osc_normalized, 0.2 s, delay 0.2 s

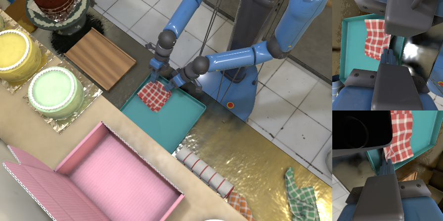R 452 -143 854, 54 6 -84, 83 9 55, 2. L 440 -60 857, 54 -40 -74, -83 -9 -55, 3. Base. Camera 790 353 2078, -20 -26 -94, -69 72 -5

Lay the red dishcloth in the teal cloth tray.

[0.000, 0.000, 0.000, 0.000, 0.000, 0.000, 0.59, 0.002, 0.002, -0.001, 0.000, 0.000, 0.000, 0.60, 0.000, 0.000, 0.000]
